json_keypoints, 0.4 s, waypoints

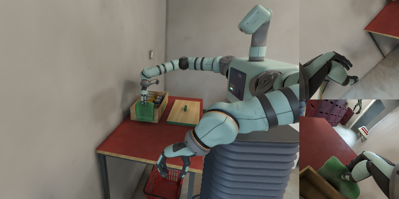R 559 -197 152, 0 0 -100, 17 99 0, 4, tips 13 24 105, 18 40 105, 3 41 106. L 406 469 210, 0 0 -100, -98 20 0, 30, tips 13 -18 105, 18 -60 105, 3 -60 105. Base. Camera 441 850 564, 8 -94 -34, -100 -8 0
{"right": {"points": [559.1, -197.3, 272.0, 556.7, -208.5, 152.0, 560.8, -184.9, 152.1], "thumb": [12.6, 23.9, 105.2], "index": [18.1, 40.4, 105.0], "middle": [3.2, 40.6, 106.2]}, "left": {"points": [406.4, 469.9, 329.7, 381.9, 474.4, 209.7, 430.6, 464.6, 209.7], "thumb": [12.8, -18.2, 104.5], "index": [17.5, -60.5, 105.3], "middle": [3.4, -60.4, 105.0]}, "base": [0.0, 0.0, 0.000]}

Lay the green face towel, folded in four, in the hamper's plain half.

{"right": {"points": [538.5, -313.6, 208.6, 536.5, -323.0, 88.6, 539.9, -303.3, 88.6], "thumb": [18.6, 66.8, 82.2], "index": [13.7, 15.2, 89.2], "middle": [5.2, 25.6, 96.6]}, "left": {"points": [406.2, 469.4, 330.0, 381.6, 473.9, 210.0, 430.7, 464.0, 210.0], "thumb": [12.9, -18.6, 104.3], "index": [17.6, -60.0, 105.1], "middle": [3.4, -60.6, 105.1]}}
